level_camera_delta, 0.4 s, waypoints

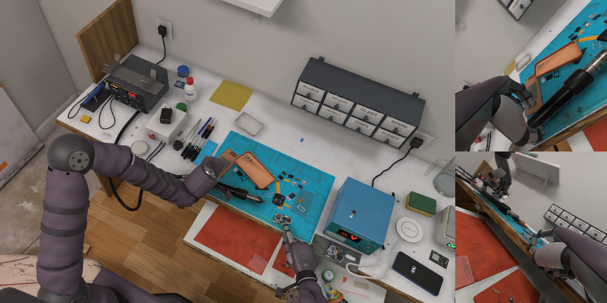R 283 1183 383, -3 82 57, -5 -58 82, 0, tips 35 89 106, 30 120 139, 6 32 67, -9 29 61, -21 30 56. L 9 1110 594, -12 99 11, -42 5 -90, 45, tips 15 -12 140, 21 -72 141, 4 -72 141, -13 -72 136, -28 -75 121. Camera 1932, 5 84 54, 100 -6 0

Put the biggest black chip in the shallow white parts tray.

R500501500499500500500t500500500i500495501m500500500r500500500l500500501 L500470500500500500500t500500500i500500500m500499500r501499500l500500500
